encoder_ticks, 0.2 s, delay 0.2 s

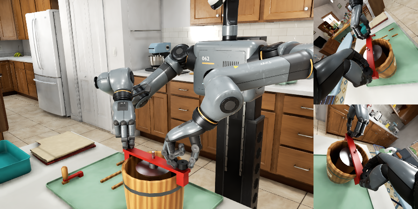R joints 38 32 -17 92 -126 80 167, 596 -76 237, 0 1 -100, 73 69 1, 26, tips 17 26 124, 25 67 124, 6 69 125, -14 42 57. L joints 79 68 -80 98 117 -48 -36, 607 144 239, 0 -1 -100, -32 95 -1, 26, tips 17 -25 123, 25 -69 125, 6 -65 124, -13 -42 57. Torso joints 717. Camera 1135 516 576, -73 -63 -26, -65 76 -3
2480,2416,1859,3089,613,2959,3949,26,17,26,124,25,67,124,6,69,125,-14,42,57,2952,2824,1142,3159,3377,1501,1643,26,17,-25,123,25,-69,125,6,-65,124,-13,-42,57,717

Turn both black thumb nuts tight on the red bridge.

2437,2248,2012,3095,463,3073,3818,34,18,21,124,26,72,124,6,74,125,-13,42,57,2955,2828,1134,3173,3354,1513,1680,36,17,-18,124,25,-74,125,6,-72,124,-13,-41,60,718
